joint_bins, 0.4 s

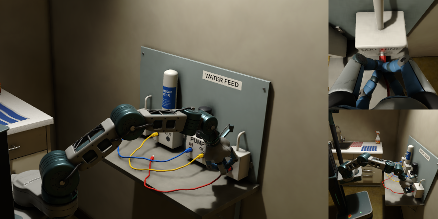R joints 107 -65 48 57 -15 44 128, 530 -529 923, 49 -19 -85, -82 -44 -38, 2, tips 0 -10 150, 4 0 147, 0 11 153, -11 0 152. Torso joints 524. Base. Camera -915 -981 1698, 84 42 -34, 46 -89 4

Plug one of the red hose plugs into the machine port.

121 133 131 123 130 126 129 0 128 128 128 128 128 128 128 128 128 128 128 128 128 128 128 128
